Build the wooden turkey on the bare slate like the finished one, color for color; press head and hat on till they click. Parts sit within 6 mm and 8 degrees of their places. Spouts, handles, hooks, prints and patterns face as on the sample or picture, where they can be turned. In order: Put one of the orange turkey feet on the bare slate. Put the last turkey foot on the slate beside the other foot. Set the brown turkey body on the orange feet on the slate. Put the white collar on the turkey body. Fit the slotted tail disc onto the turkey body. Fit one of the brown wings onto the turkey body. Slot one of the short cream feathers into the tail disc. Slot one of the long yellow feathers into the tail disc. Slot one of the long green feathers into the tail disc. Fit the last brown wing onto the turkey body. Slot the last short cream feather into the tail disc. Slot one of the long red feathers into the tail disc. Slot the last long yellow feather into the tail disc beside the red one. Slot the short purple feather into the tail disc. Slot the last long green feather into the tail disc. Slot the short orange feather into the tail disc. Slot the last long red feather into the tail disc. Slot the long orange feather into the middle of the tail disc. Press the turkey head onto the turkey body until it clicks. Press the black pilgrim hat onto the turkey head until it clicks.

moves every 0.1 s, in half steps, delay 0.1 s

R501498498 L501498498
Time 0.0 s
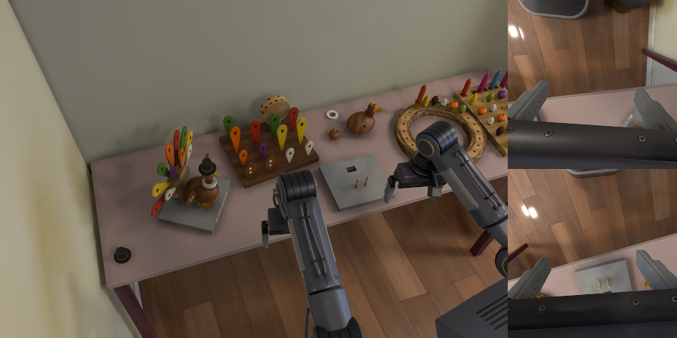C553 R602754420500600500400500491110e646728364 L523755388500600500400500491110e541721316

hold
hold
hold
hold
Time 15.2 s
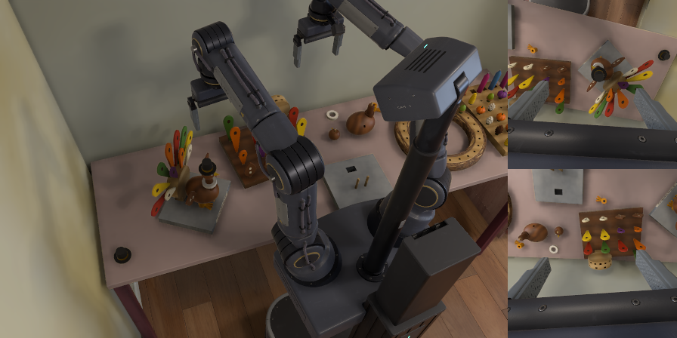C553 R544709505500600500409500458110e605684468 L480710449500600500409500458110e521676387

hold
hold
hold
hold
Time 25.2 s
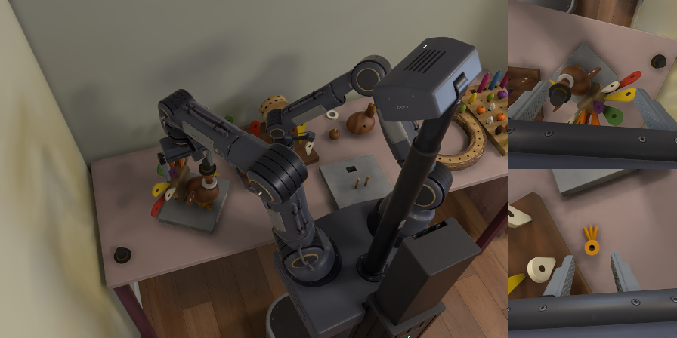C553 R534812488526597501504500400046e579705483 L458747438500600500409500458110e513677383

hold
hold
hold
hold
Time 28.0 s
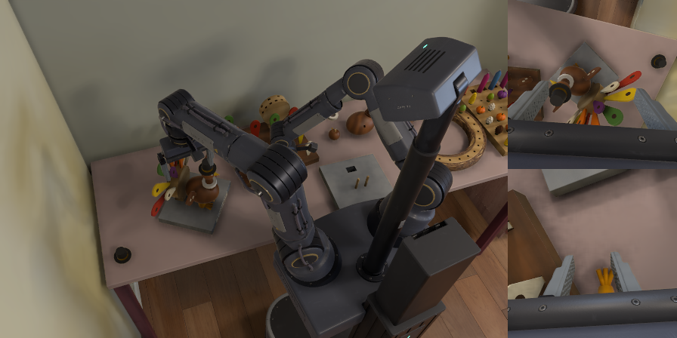C553 R537825489526596501504500400036e575710486 L458747438500600500409500458110e513677383

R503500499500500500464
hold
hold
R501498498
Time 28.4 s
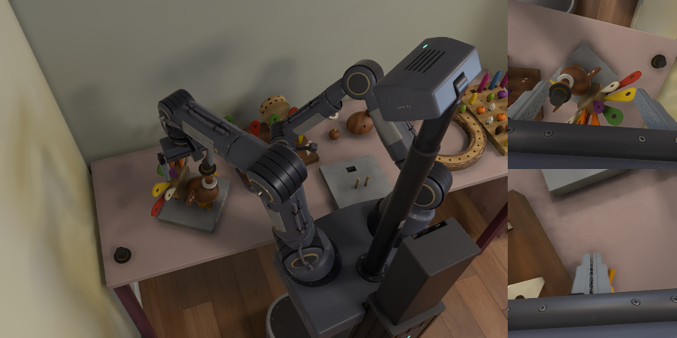C553 R537825489526596501504500400000e575710486 L458747438500600500409500458110e513677383

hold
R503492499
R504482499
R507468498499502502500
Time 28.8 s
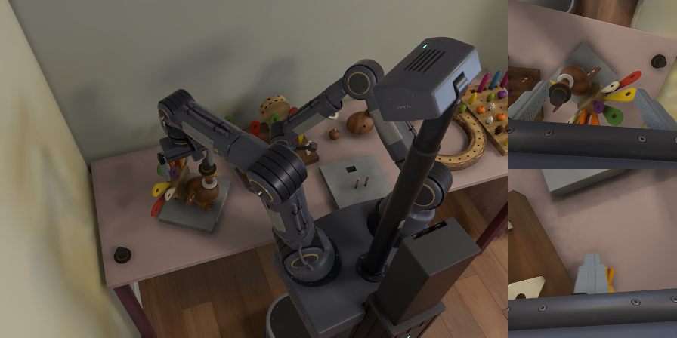C553 R538823489526596501504500400000e576709486 L458747438500600500409500458110e513677383

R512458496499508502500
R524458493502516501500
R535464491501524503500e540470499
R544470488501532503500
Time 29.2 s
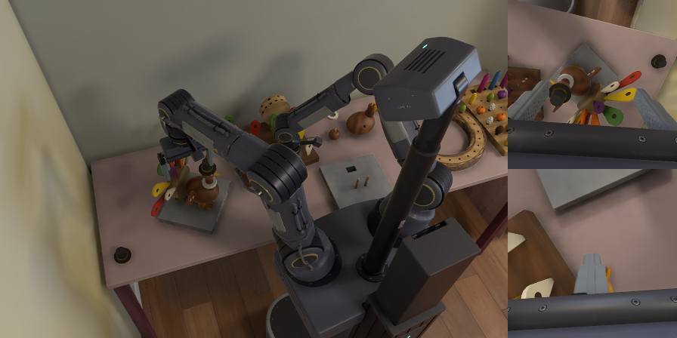C553 R542815487525597499492501400000e583702484 L458747438500600500409500458110e513677383

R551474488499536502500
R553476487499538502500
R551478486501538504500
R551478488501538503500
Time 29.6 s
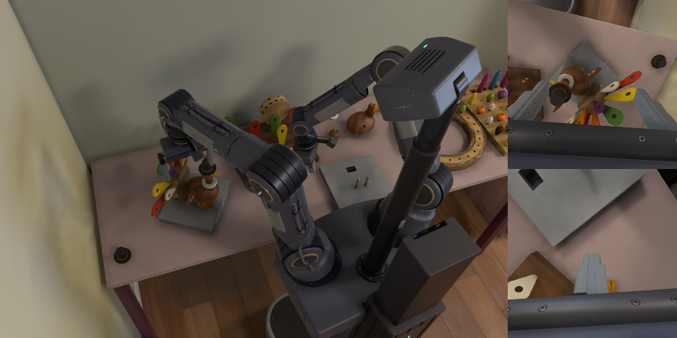C553 R553810485521597493465500406000e594695482 L458747438500600500409500458110e513677383

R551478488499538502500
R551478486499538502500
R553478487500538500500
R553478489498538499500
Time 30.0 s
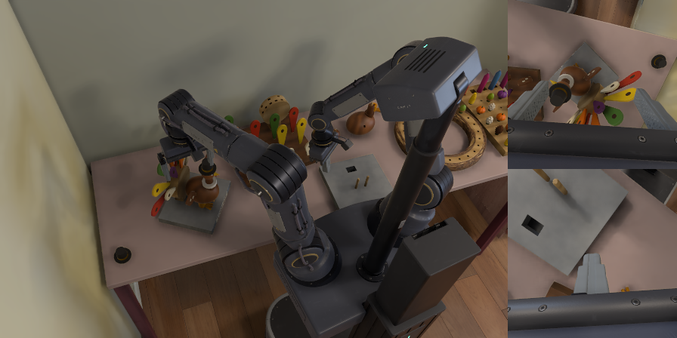C553 R564805482517598487439500421000e605689478 L458747438500600500409500458110e513677383

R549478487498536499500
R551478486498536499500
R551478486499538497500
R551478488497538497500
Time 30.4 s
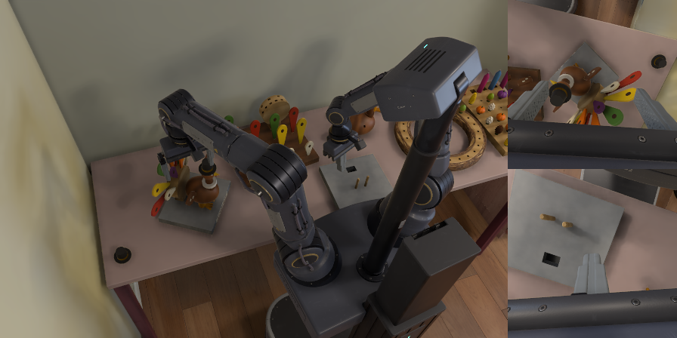C553 R575800479513597482419500441000e616684473 L458747438500600500409500458110e513677383

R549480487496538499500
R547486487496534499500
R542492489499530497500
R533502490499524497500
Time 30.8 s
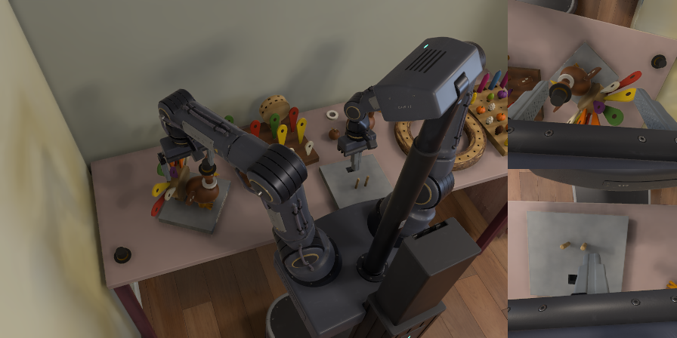C553 R585797477509597476406500465000e626682467 L458747438500600500409500458110e513677383

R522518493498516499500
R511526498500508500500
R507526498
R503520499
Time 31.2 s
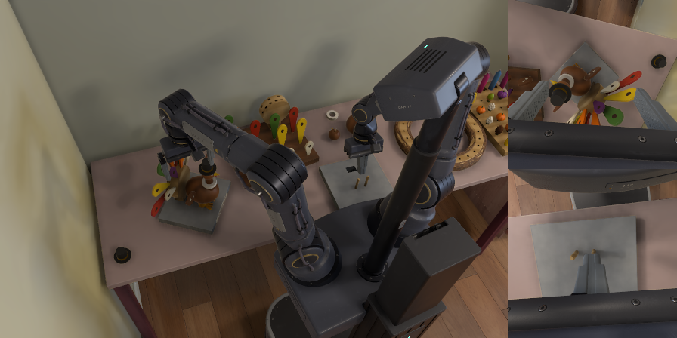C553 R588802476507597475404500472000e626683469 L458747438500600500409500458110e513677383

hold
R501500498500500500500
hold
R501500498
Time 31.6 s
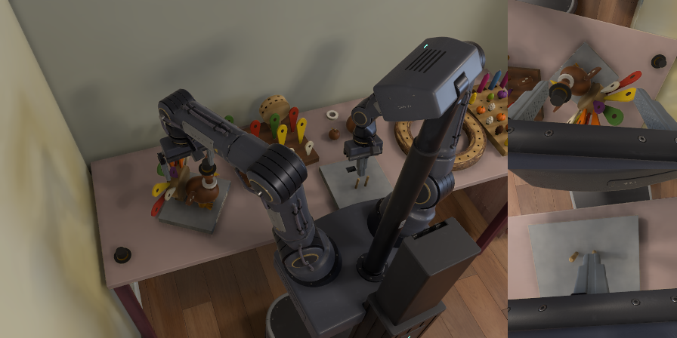C553 R588803476507597475404500472000e625683470 L458747438500600500409500458110e513677383

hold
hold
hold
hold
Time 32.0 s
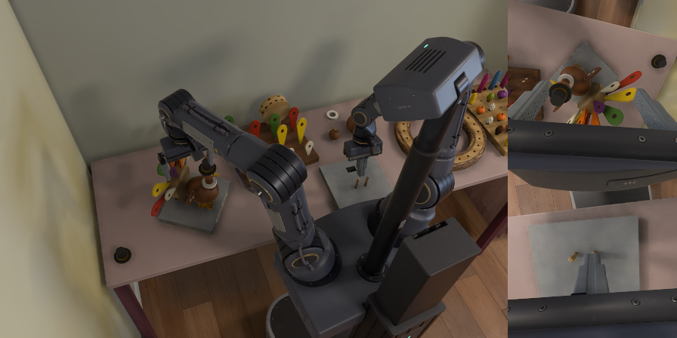C553 R588803476507597475404500472000e624683470 L458747438500600500409500458110e513677383

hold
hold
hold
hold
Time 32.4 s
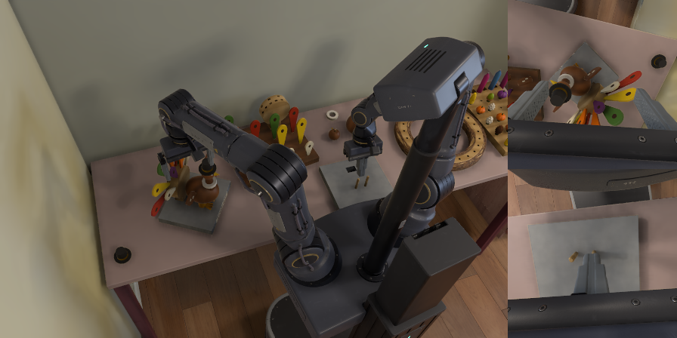C553 R588803476507597475404500472000e624683470 L458747438500600500409500458110e513677383

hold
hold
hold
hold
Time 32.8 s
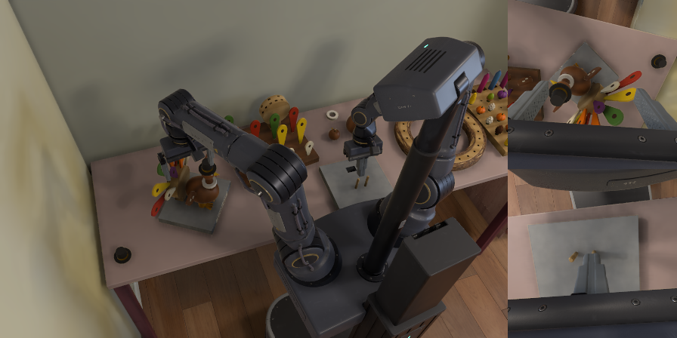C553 R588803476507597475404500472000e624683470 L458747438500600500409500458110e513677383

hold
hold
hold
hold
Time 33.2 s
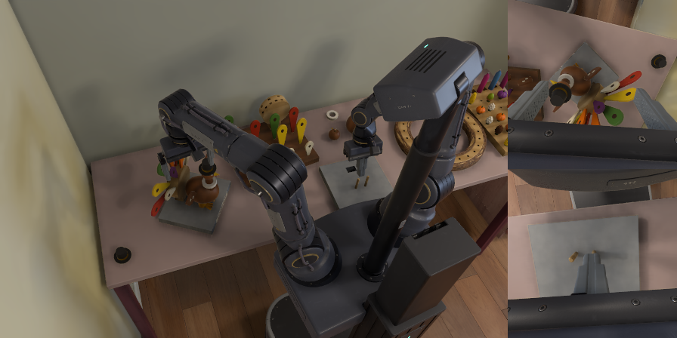C553 R588803476507597475404500472000e624683470 L458747438500600500409500458110e513677383

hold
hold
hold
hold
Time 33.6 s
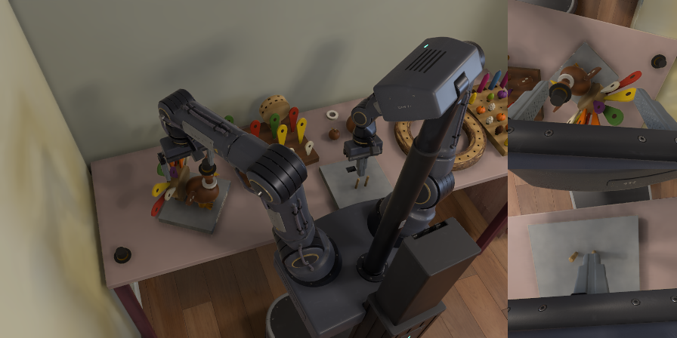C553 R588803476507597475404500472000e624683470 L458747438500600500409500458110e513677383

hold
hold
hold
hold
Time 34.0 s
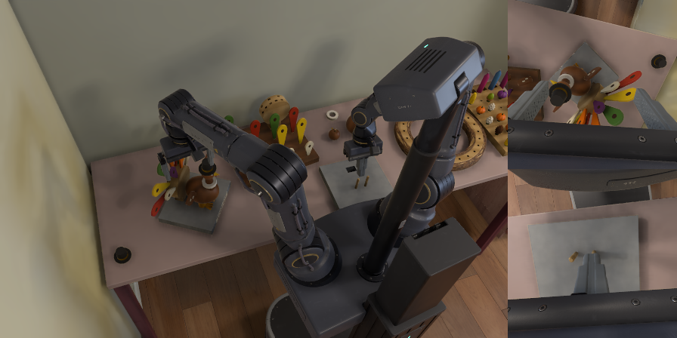C553 R588803476507597475404500472000e624683470 L458747438500600500409500458110e513677383

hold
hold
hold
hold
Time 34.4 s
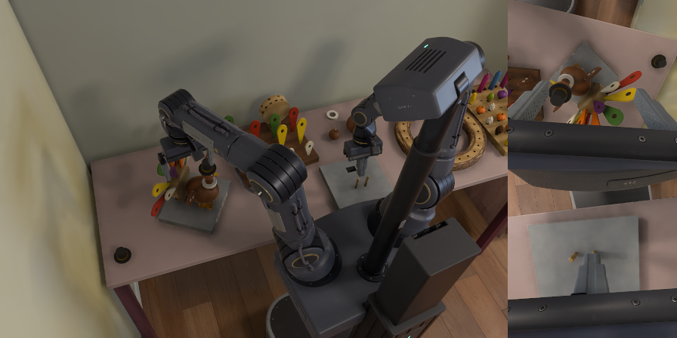C553 R588803476507597475404500472000e624683470 L458747438500600500409500458110e513677383

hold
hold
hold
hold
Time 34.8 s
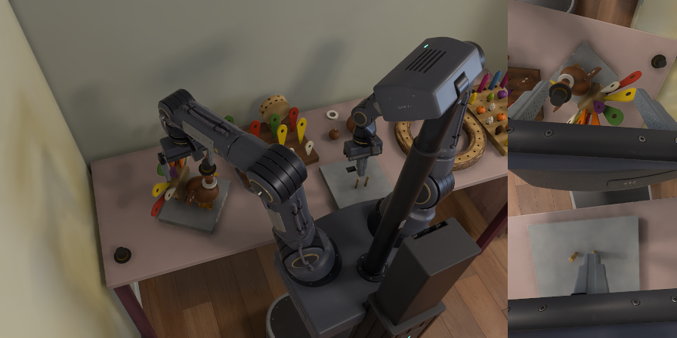C553 R588803476507597475404500472000e624683470 L458747438500600500409500458110e513677383

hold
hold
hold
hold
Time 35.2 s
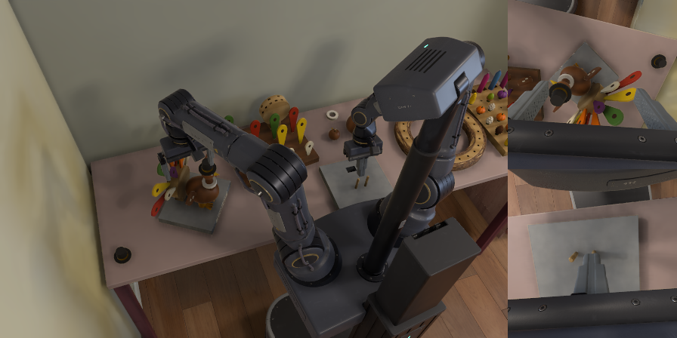C553 R588803476507597475404500472000e624683470 L458747438500600500409500458110e513677383

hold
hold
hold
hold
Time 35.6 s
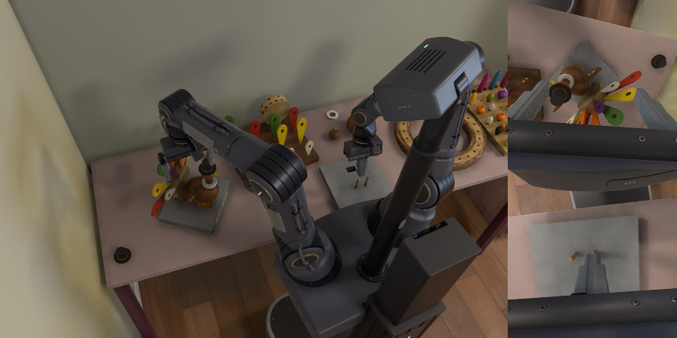C553 R588803476507597475404500472000e624683470 L458747438500600500409500458110e513677383

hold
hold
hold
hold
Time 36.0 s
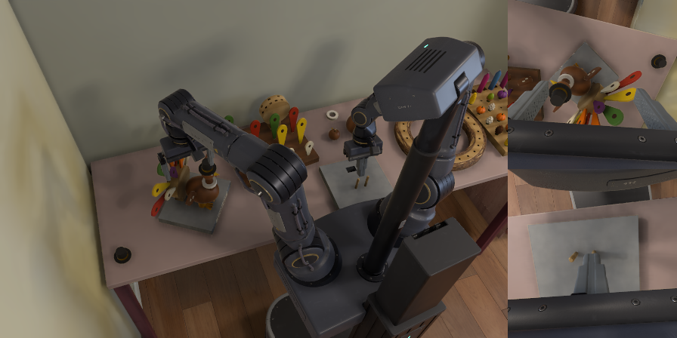C553 R588803476507597475404500472000e624683470 L458747438500600500409500458110e513677383

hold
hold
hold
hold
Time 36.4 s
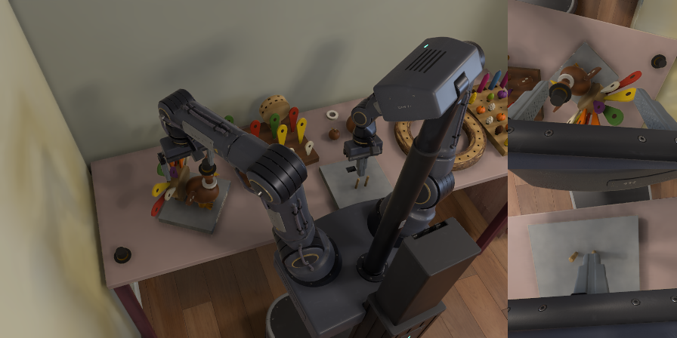C553 R588803476507597475404500472000e624683470 L458747438500600500409500458110e513677383

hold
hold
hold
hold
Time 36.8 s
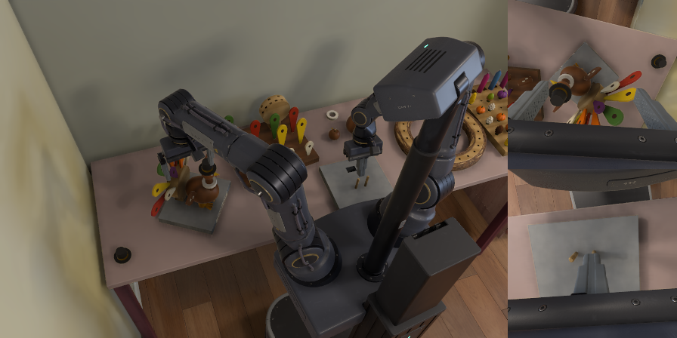C553 R588803476507597475404500472000e624683470 L458747438500600500409500458110e513677383

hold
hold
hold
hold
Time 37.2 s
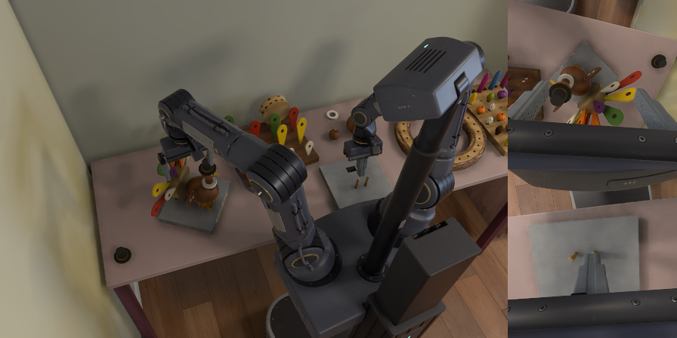C553 R588803476507597475404500472000e624683470 L458747438500600500409500458110e513677383

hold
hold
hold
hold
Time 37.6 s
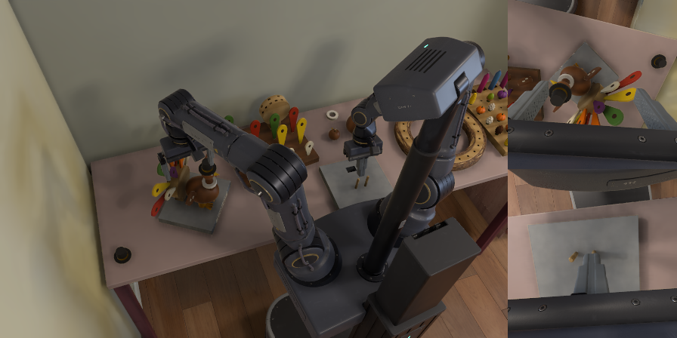C553 R588803476507597475404500472000e624683470 L458747438500600500409500458110e513677383

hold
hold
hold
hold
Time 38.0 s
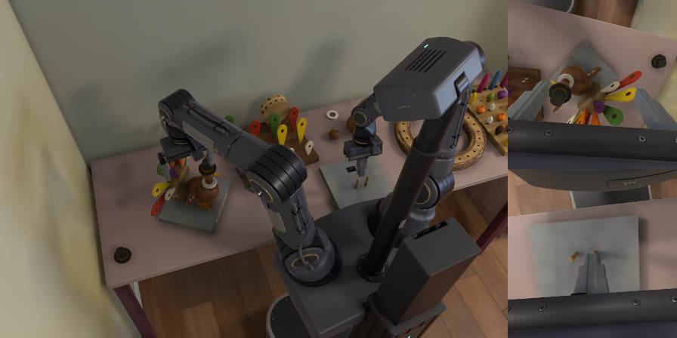C553 R588803476507597475404500472000e624683470 L458747438500600500409500458110e513677383

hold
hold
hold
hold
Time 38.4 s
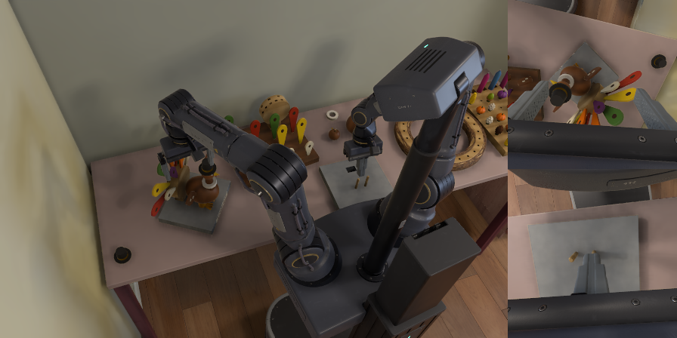C553 R588803476507597475404500472000e624683470 L458747438500600500409500458110e513677383

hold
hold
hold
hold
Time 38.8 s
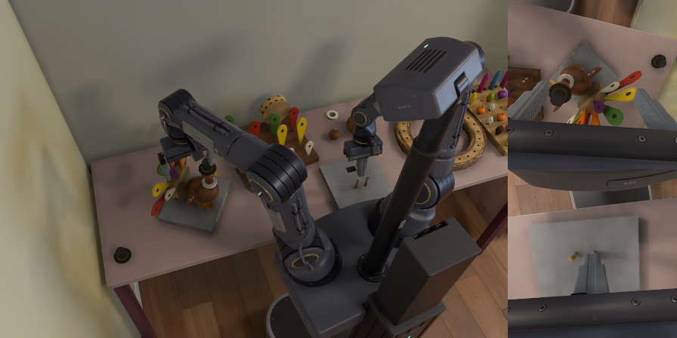C553 R588803476507597475404500472000e624683470 L458747438500600500409500458110e513677383

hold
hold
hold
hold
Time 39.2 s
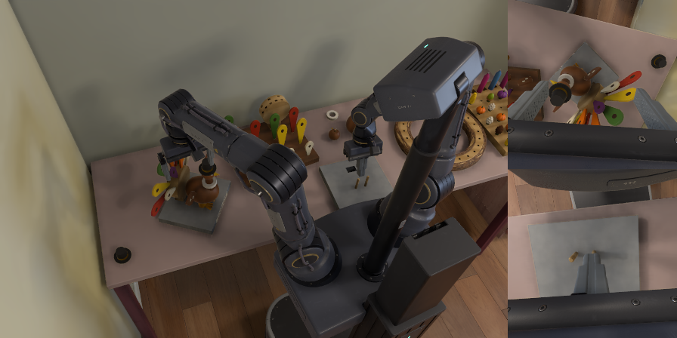C553 R588803476507597475404500472000e624683470 L458747438500600500409500458110e513677383

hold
R490500499502502501540
R475500500506504500540
R451502502512506502540
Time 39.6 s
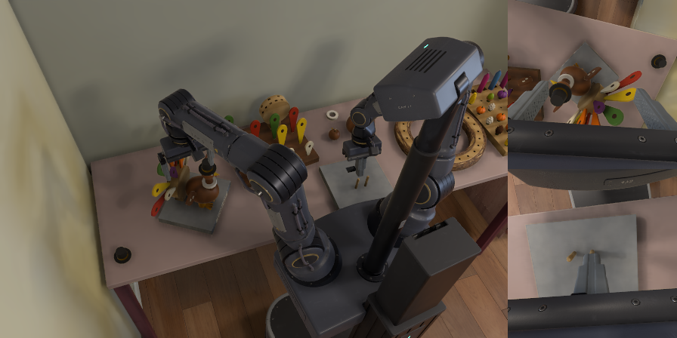C553 R585803476507597477403501474000e623683470 L458747438500600500409500458110e513677383

R429502503518508504540
R408502502522510503540
R395504503526512505538
R392504505526514505500
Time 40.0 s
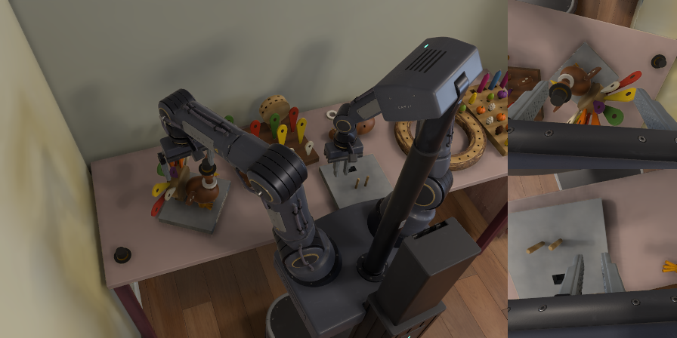C553 R566804477504600493402502481036e609683469 L458747438500600500409500458110e513677383

R391504504526514505500
R391504504528514505500
R395504503528514505500
R399504505526512505500
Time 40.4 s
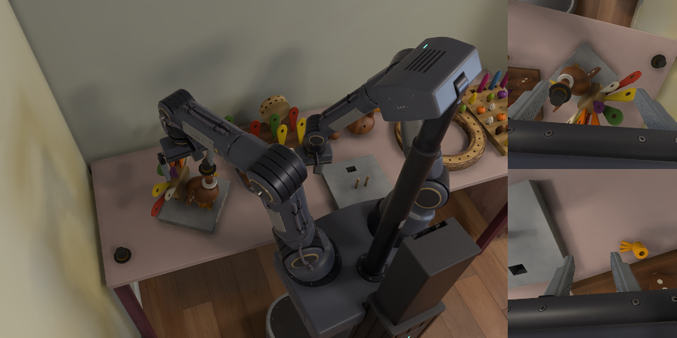C553 R541806479501599513400502492045e588686460 L458747438500600500409500458110e513677383

R409508506521510505500
R434514507516508503500 L503498499
R461518508512506502500
R483522507
